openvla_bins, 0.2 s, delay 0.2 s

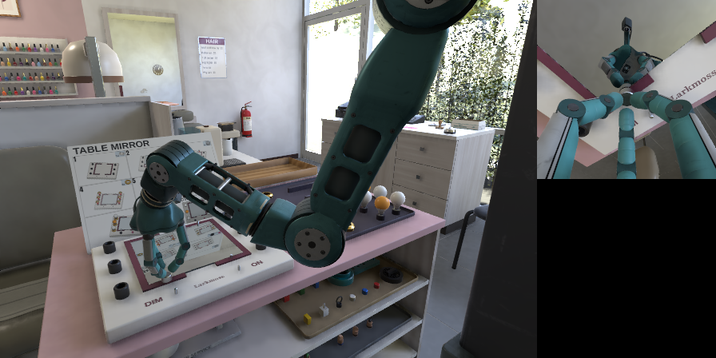R -215 181 631, 2 95 31, 79 18 -59, 11, tips 0 -14 153, 12 7 153, -12 7 153. Base. Camera 427, -2 -95 -30

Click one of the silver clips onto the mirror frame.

128 128 128 128 128 128 0 128 131 128 126 127 128 130 127 128 128 128 128
